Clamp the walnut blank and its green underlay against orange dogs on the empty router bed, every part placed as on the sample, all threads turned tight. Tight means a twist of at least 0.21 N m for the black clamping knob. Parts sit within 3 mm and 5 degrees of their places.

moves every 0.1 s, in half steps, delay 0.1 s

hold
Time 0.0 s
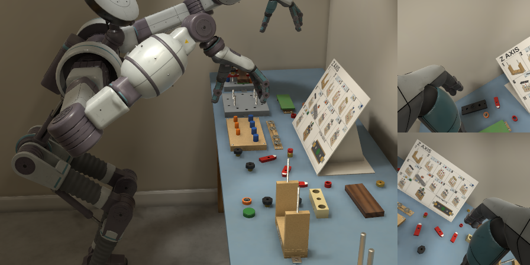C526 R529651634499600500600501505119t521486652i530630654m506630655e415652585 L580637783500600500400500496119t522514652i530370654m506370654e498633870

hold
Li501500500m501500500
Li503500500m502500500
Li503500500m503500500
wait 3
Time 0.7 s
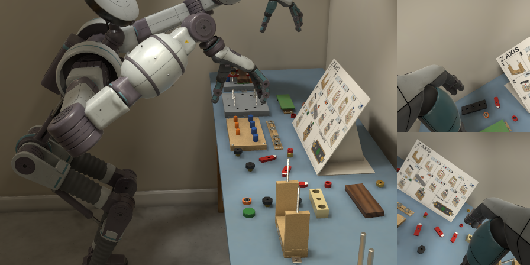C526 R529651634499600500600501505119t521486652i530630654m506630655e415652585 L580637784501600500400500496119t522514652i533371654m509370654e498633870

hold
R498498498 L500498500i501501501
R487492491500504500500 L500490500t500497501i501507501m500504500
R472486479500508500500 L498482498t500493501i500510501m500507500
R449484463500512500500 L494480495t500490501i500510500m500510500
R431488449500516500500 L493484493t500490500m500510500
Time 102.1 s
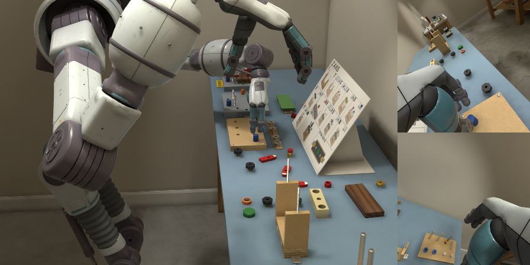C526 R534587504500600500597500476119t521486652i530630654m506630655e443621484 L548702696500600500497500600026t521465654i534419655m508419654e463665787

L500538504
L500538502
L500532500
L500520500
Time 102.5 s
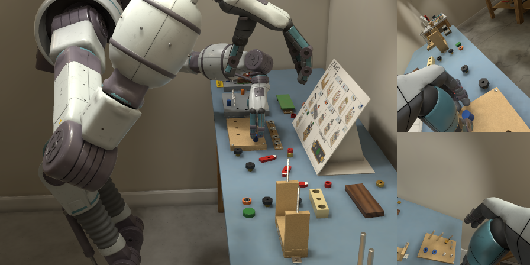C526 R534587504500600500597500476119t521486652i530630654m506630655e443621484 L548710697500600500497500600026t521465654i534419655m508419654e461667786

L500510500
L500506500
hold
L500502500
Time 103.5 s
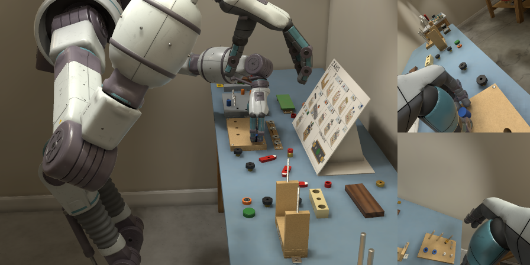C526 R534587504500600500597500476119t521486652i530630654m506630655e443621484 L549712697500600500497500600017t521460653i534424654m509422654e461667786

Lt500497500i500504500m500505500
Lt500502500i500504500m500501500
Li500504500m500499500
Lt500496499i499499500m500502499
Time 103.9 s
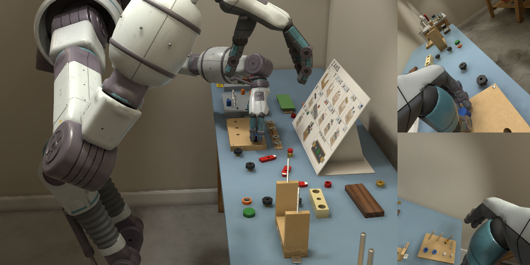C526 R534587504500600500597500476119t521486652i530630654m506630655e443621484 L549712697500600500497500600014t521460653i534427655m509425655e461667786

Lt501492498i499501499m500504498
Lt501494499i499500499m500503499
Lt500495499i500502499m500503499
hold
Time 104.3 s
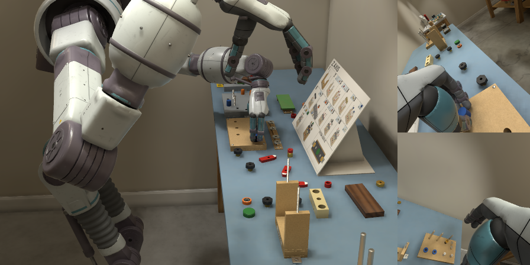C526 R534587504500600500597500476119t521486652i530630654m506630655e443621484 L549712697500600500497500600012t522459653i533426654m509426654e461667786

Lt500495499i500503499
Lm499504499
hold
L500490500t500494499
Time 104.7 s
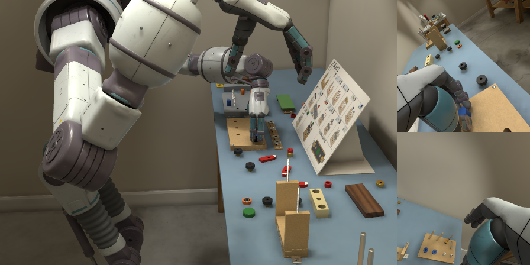C526 R534587504500600500597500476119t521486652i530630654m506630655e443621484 L549712697500600500497500600012t522458653i534427654m509426655e461667786

L500472502
L499460510
L496460524
L491466547t499494498m500504498
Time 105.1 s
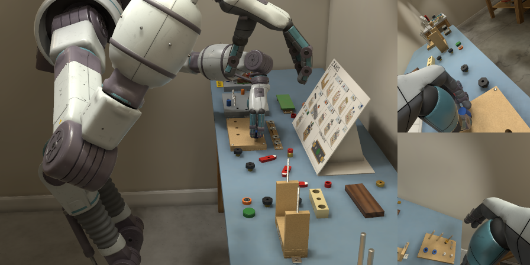C526 R534587504500600500597500476119t521486652i530630654m506630655e443621484 L548707698500600500497500600011t522458653i534427654m509426655e461665788

L487470573
L483476593
L480480605
L479482609t500493498
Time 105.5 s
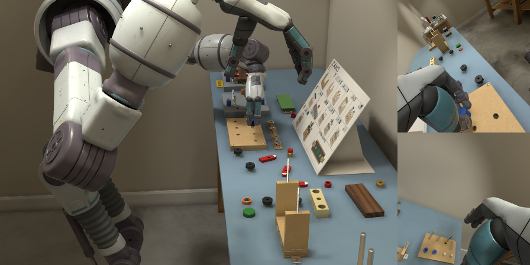C526 R534587504500600500597500476119t521486652i530630654m506630655e443621484 L545701713500600500497500600011t521458653i534427654m509426654e452656798

L477484610
L479488611m500505498
L479490611
L479492611
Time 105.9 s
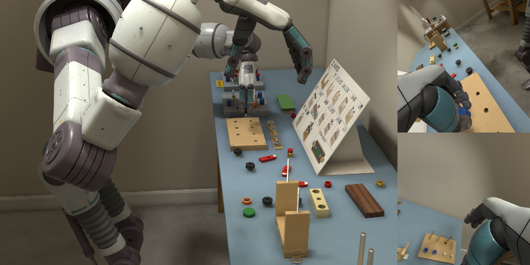C526 R534587504500600501597500476119t521486652i530630654m506630655e443621484 L541698736501600499497501600011t521458653i534427654m509426654e441644809

L479494611
L479496611
L479496609
L479494609
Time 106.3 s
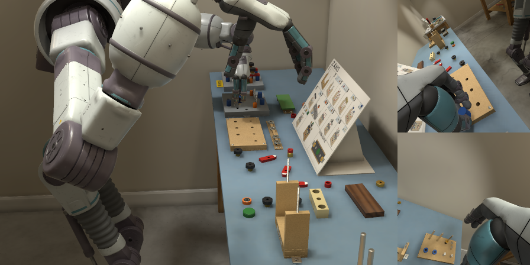C526 R534587504500600500597500476119t521486652i530630654m506630655e443621484 L536696759501600499497501600011t521458653i534427654m509426654e432632815

L480490607e471436525
L480494603
L481504595
L481516589
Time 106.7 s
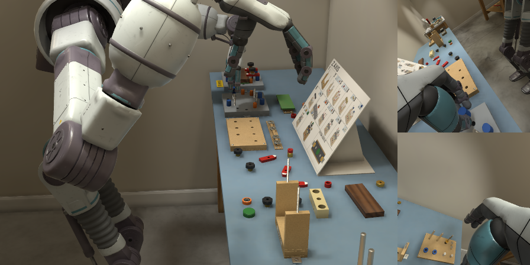C526 R534587504500600500597500476119t521486652i530630654m506630655e443621484 L532695780500600499497501600011t521458653i534427654m509426654e427621820

L481524589
L484524579
L488520559
L495512536
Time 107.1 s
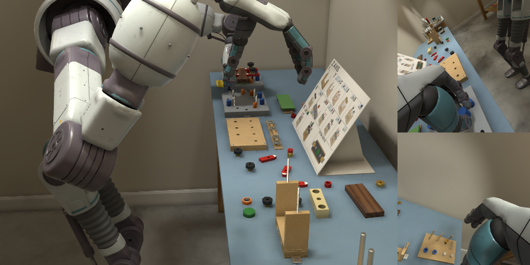C526 R534587504500600500597500476119t521486652i530630654m506630655e443621484 L529699797500600499497501600011t521458653i534427654m509426654e425619820

L496506516
hold
Lt499493498
hold
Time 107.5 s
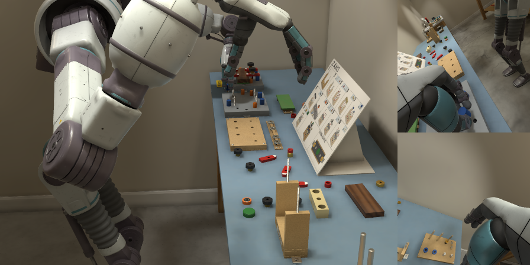C526 R534587504500600500597500476119t521486652i530630654m506630655e443621484 L528701801500600500497500600011t521458653i534427654m509426654e425619820

L502502498
L502504498
L500506498
L500508498
